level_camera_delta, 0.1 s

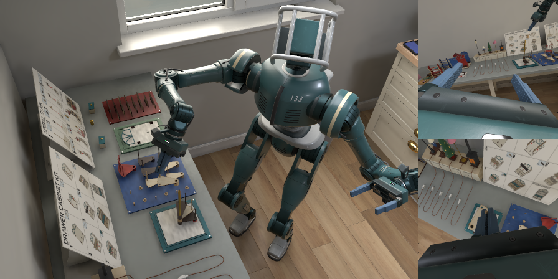R -125 1120 918, -34 81 -48, -82 0 57, 3. L 546 1124 807, -91 7 -40, -34 41 84, 110. Base. Camera 1411, 3 73 69, 100 -4 0

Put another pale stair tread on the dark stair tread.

R508501489500500500502 L500500500 B500500500
